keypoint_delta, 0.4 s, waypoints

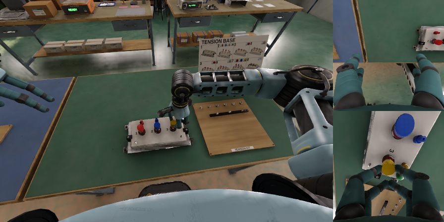R 50 475 281, 0 100 0, -46 0 89, 21, tips 18 -18 130, 19 18 131, -19 6 126, -19 -6 127. L -400 259 202, 0 100 0, 99 0 13, 112, tips 19 66 131, 19 -66 131, -19 -66 131, -19 66 131. Base. Camera 570, 0 81 58, 100 0 0

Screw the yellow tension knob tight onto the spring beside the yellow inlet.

R500500482468500514532500486t500511497i500483494m500497499r500504498 L500500500500500500500500500 B500500500
